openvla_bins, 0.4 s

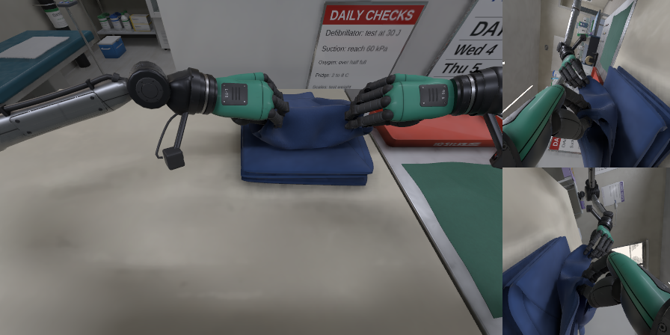R 211 -90 407, -43 5 90, -90 -2 -43, 0, tips 17 45 122, 22 60 127, 5 59 126, -12 51 122, -28 53 109. L 37 -94 410, 42 4 91, -91 3 41, 0, tips 15 -47 122, 23 -60 126, 3 -58 126, -12 -51 122, -27 -53 109. Base. Head 0 36. Camera 374, 0 -65 -76

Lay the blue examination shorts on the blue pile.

128 135 128 125 127 127 0 128 128 128 128 128 128 128 128 128 128 128 128 128 128 128 128 134 128 127 128 128 0 128 128 128 128 128 128 128 128 128 128 128 128 128 128 128 128 128 128 128 128
